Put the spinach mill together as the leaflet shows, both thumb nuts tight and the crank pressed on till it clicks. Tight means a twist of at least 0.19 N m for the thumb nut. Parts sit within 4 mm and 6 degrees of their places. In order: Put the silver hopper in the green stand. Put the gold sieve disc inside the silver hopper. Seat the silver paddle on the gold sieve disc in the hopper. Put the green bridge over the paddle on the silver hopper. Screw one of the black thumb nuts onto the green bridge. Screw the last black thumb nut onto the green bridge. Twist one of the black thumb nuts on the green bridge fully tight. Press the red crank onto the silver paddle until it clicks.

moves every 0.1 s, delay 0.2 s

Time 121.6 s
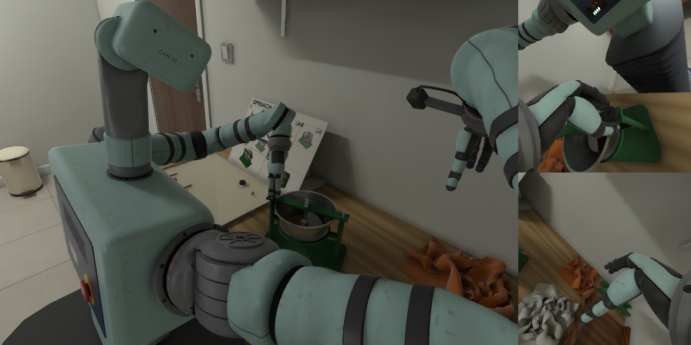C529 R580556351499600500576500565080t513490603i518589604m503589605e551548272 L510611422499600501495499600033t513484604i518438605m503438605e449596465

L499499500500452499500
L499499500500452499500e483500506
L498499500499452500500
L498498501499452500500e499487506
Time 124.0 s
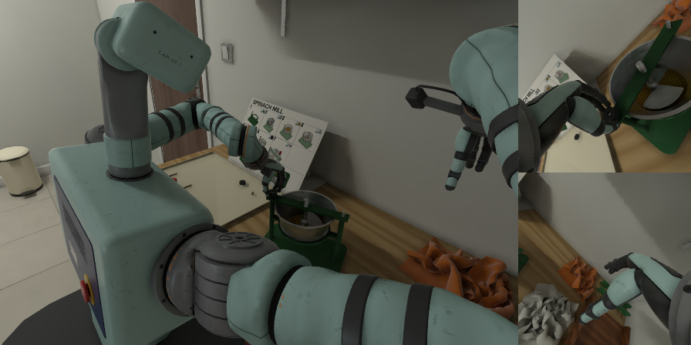C529 R580556352500600500576500565080t513490603i518589604m503589605e552548272 L510611423500600500429500429026t513480604i518442605m503442605e452570469

Li500504500m500504500
Li500499500m500504500
Lm500504500
Lm500505500
L498499500500511500500t500497500i499503500m501500500e491521503
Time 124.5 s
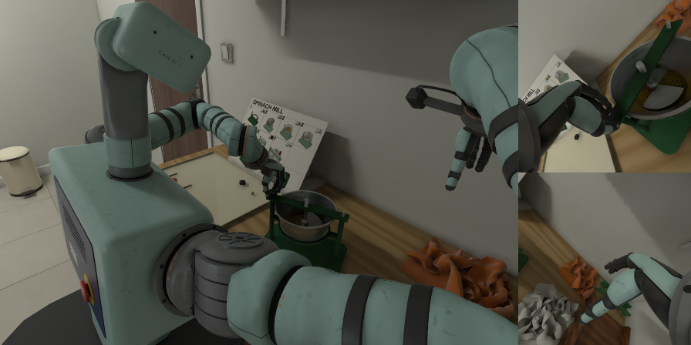C529 R580556352500600500576500565080t513490603i518589604m503589605e552548272 L510611423500600500429500429023t513481604i518445605m503447605e452570469

L498499499500531500500t501492499i499507499m501502499
L498499499500544500500t501487498i499510498m501503498
L498499500500548500500t501488497i500509497e469553501
L499499500500549499500t500488497i500510497m500506498
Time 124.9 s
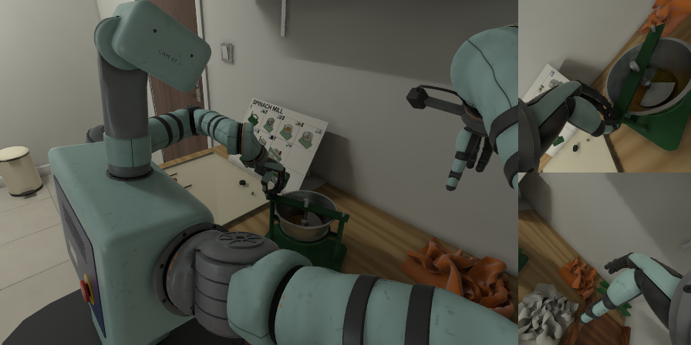C529 R580556351500600500576500565080t513490603i518589604m503589605e551548272 L510611423499600500416499446021t513480604i518445605m503448606e447579470

L499499499500549499500
L499499500500549499500e491523495
L499499500499549500500
L498499500499548500500e510509493
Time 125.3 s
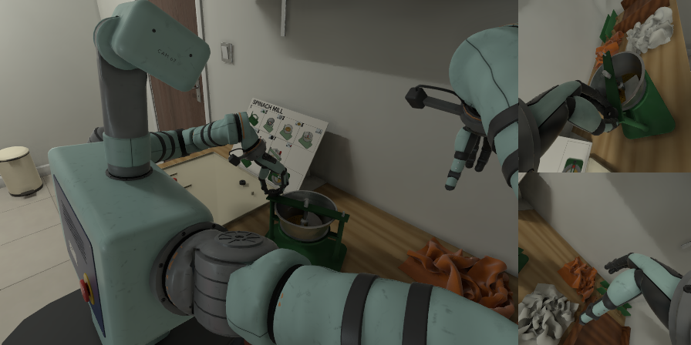C529 R580556352500600500576500565080t513490603i518589604m503589605e551548272 L510611423499600501402499517018t514478604i518446605m503448605e436597470

L498499500500548499500
L498499500500549499500
L498499500500549500500e527490493
L498499500500548500500
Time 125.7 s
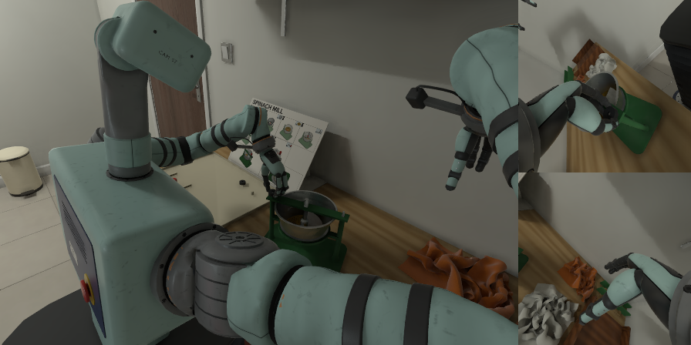C529 R580556352500600500576500565080t513490603i518589604m503589605e551548272 L510611422500600500440500580018t514478604i518446605m503449605e439601468

L498499500500548500500
L498499500500537500500
L499499500500517499500
Lt499491498i499509498m501505498
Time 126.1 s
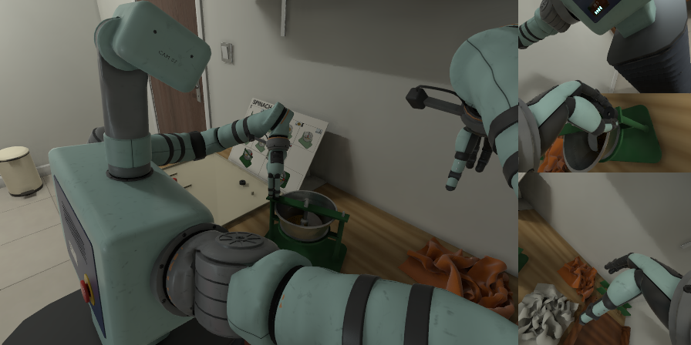C529 R580556351500600500576500565080t513490603i518589604m503589605e551548272 L510611422500600500511500599018t513478604i518446605m503449606e451594465

L498498501501500500500t499492498i499508498m501504498
Lt499493498i499507498
Lt499491498i499508497
Lt500495499i500504499m500502499
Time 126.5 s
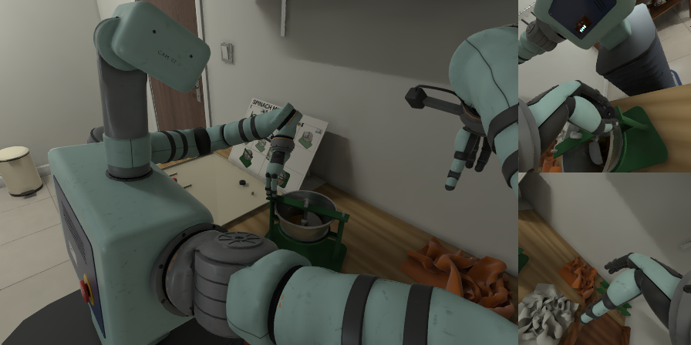C529 R580556351500600500576500565080t513490603i518589604m503589605e551548272 L510611422500600500526500597018t513478604i518446606m503448606e454592464

Lt500499500i501500500m499500500
Lt500501500i500499500m500499500
Lt500502500i500499500m500498500
Lt500503500i499498500
Lt500503500i500498500m500497500
Lt500505500i500493499m500490499
Lt500503500
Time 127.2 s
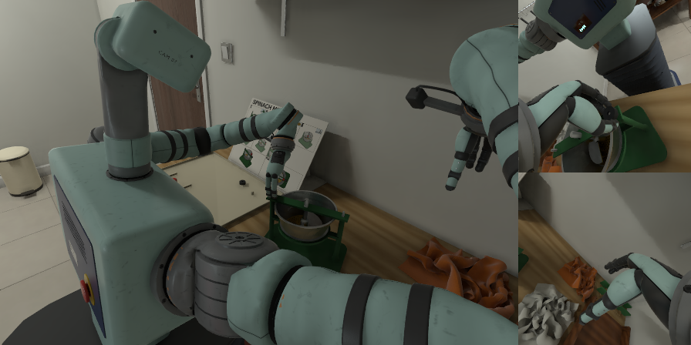C529 R580556352500600500576500565080t513490603i518589604m503589605e551548272 L510611422500600500526500597023t513480604i518443606m503446606e454592464

Li500496500m500494500
Lm500499500
L499499500500489500500
L499499500500469500500e483518503
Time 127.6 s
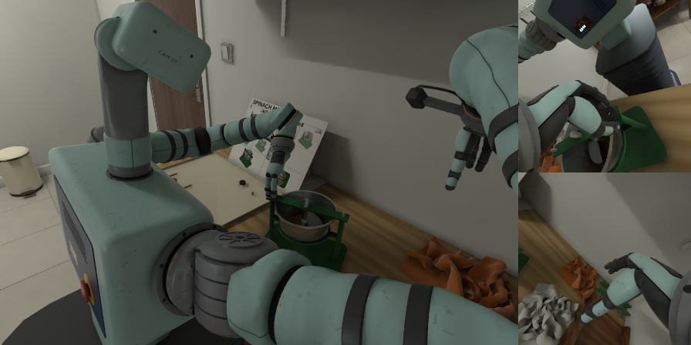C529 R580556352500600500576500565080t513490603i518589604m503589605e551548272 L510611422500600500526500597034t513484604i518437605m503437605e454592464

L498499500500456500500
L498499501500452500500
L498499501500452499500e473515506
L498499500500452499500
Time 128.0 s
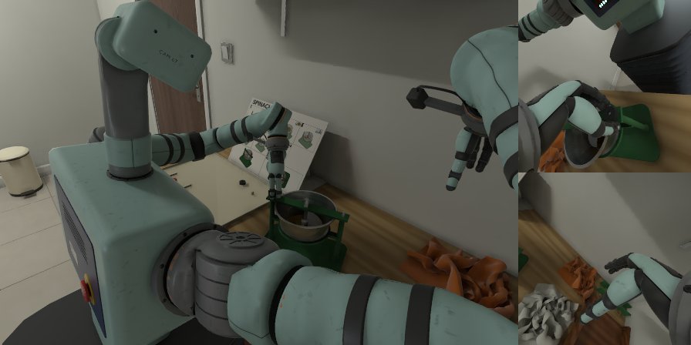C529 R580556352499600500576500565080t513490603i518589604m503589605e551548272 L510611422499600501485499599034t513484604i518437606m503437605e447597466

L499499500500452499500e480503505
L499499500500452499500
L499499500499452500500e494490506
L498499500499452500500
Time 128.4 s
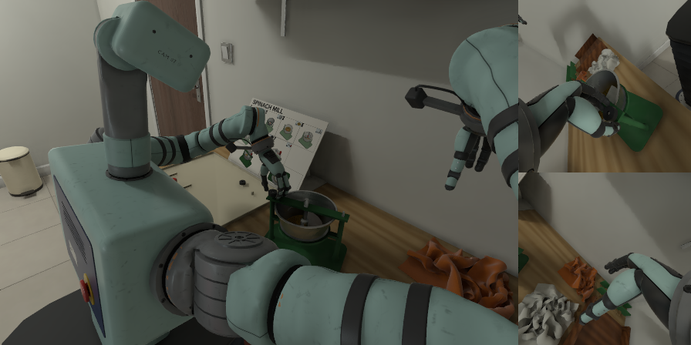C529 R580556352500600500576500565080t513490603i518589604m503589605e551548272 L510611423499600501422499562034t513484604i518437606m503438605e436600469

L499498500500452500500e514477504
L499498500500451500500
L499498500500453499500
L498498500500456499500
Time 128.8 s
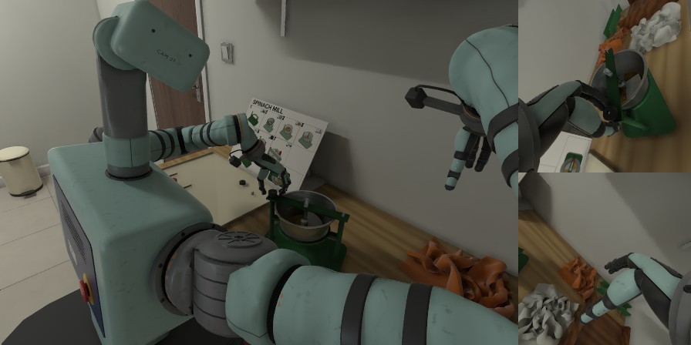C529 R580556352500600500576500565080t513490603i518589604m503589605e551548272 L510611423499600500400499493034t513484604i518437606m503438605e438593471

L498498500500465500500
L499497500500480500500
L499497500500492500500
L498498500
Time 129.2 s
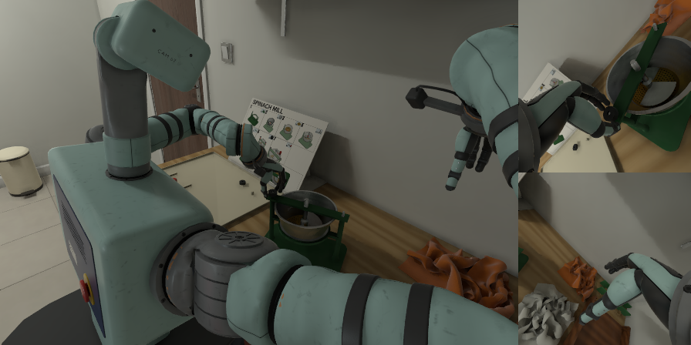C529 R580556351500600500576500565080t513490603i518589604m503589605e551548272 L510611423500600500424500435034t513484604i518437606m503438605e450574469

hold
hold
hold
hold
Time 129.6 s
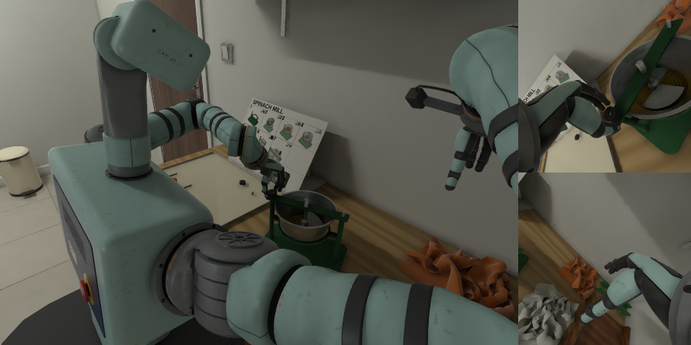C529 R580556352500600500576500565080t513490603i518589604m503589605e551548272 L510611423500600500429500429034t513484604i518437606m503438605e451570469

hold
Lt500498500i500503500m500502500
Lt500496500i500506500m500505500
hold
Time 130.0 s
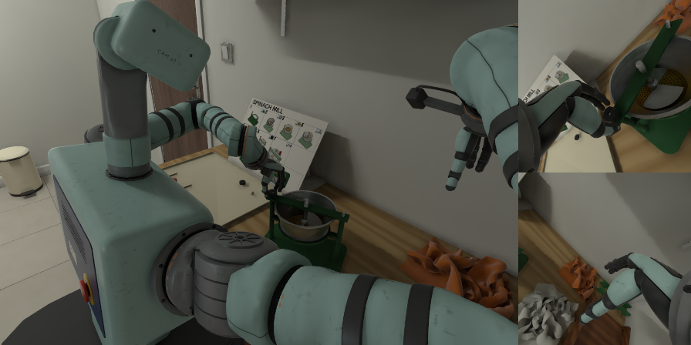C529 R580556351500600500576500565080t513490603i518589604m503589605e551548272 L510611423500600500429500429034t513484604i518437606m503438605e452570469

Lt500496500i500506500m500505500
Lt500497500i500506500m500505500
Lt500497500i500506500m500505500
Lt500502500i500501499m500505500
